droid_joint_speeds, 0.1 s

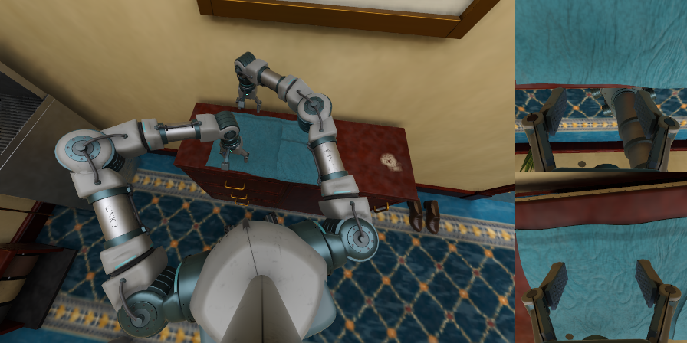R joints 104 11 -110 44 -72 84 -122, 670 -141 926, 0 -1 -100, -46 -89 1, 78. L joints 115 14 -109 103 107 -72 56, 428 -18 931, 0 -1 -100, -47 -88 1, 77. Torso joints 300. Base. Head -16 68. Camera 94 -16 1578, 36 -10 -93, -28 -96 0

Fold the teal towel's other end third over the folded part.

[0.02, 0.05, 0.00, 0.07, 0.00, -0.01, 0.02, 0.18, 0.01, -0.02, 0.00, 0.00, 0.00, 0.00, 0.03, 0.19, 0.000, 0.096, 0.230, 0.02, 0.00, 0.00]
